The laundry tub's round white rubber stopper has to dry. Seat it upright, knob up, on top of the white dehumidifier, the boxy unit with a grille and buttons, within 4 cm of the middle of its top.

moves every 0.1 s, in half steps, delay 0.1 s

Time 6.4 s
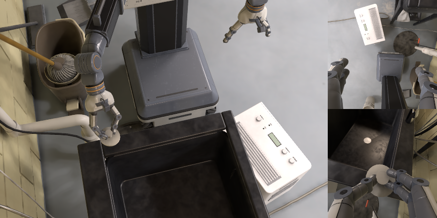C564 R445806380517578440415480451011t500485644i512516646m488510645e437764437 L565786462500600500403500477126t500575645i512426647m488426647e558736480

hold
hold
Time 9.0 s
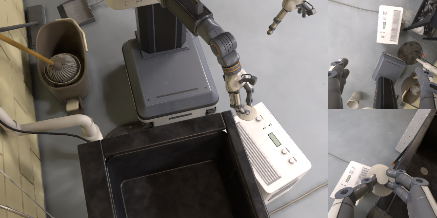C564 R564809402537577448437480425010t500485645i512515646m488509645e523764450 L602786477500600500416500445126t500575645i512426647m488426647e587735492

R577568523498492499500
R573570526500492500500
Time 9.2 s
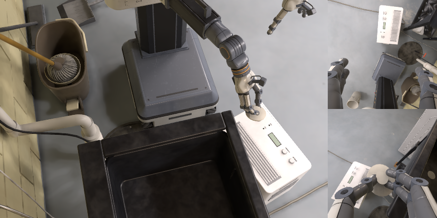C564 R573816404539577449440479423010t500485645i512515646m488509645e530770451 L602786477500600500416500445126t500575645i512426647m488426647e587735492

R570574526500492500500
R566578529501492498500
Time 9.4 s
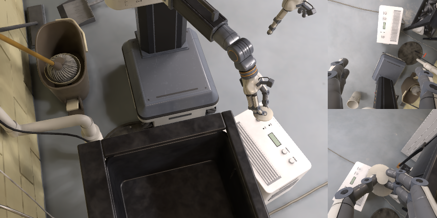C564 R582823408540577450442479421010t500485645i512515646m488509645e537776453 L602786477500600500416500445126t500575645i512426647m488426647e587735492

R563582531501490498500
R558582531500490500500
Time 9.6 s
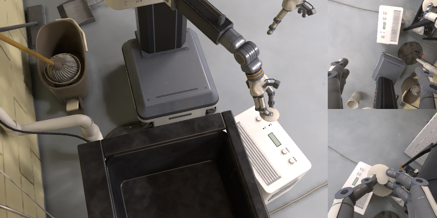C564 R589832411542577451445479419010t500485645i512515646m488509645e543783455 L602786477500600500416500445126t500575645i512426647m488426647e587735492

R555584534500492500500
R551586536500492500500
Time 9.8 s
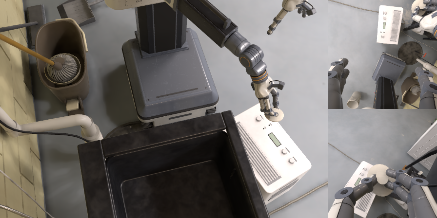C564 R596841415543577453448479418010t500485645i512515646m488509645e548790457 L602786477500600500416500445126t500575645i512426647m488426647e587735492

R546586536500490500500
R540586535500490500500
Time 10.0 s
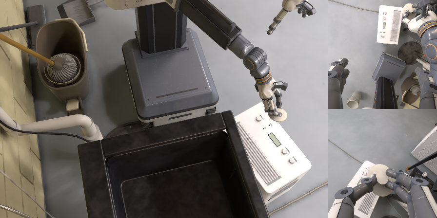C564 R602850419545577454450479416010t500485645i512515646m488509645e553798460 L602786477500600500416500445126t500575645i512426647m488426647e587735492

R534580533500490500500
R526572531501490498500
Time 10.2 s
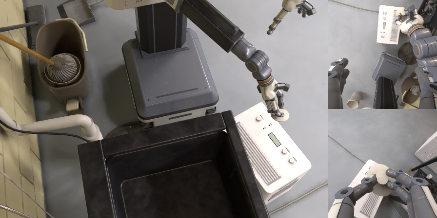C564 R606859423546577456453478414009t500485645i512515646m488509645e557806463 L602786477500600500416500445126t500575645i512426647m488426647e587735492

R521562528501488498500
R516552521500490500500
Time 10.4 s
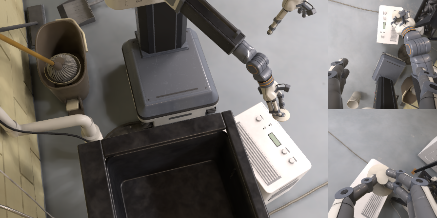C564 R609866427548576457457479412009t500485645i512515646m488509645e559812465 L602786477500600500416500445126t500575645i512426647m488426647e587735492

R508530509500494500500
hold
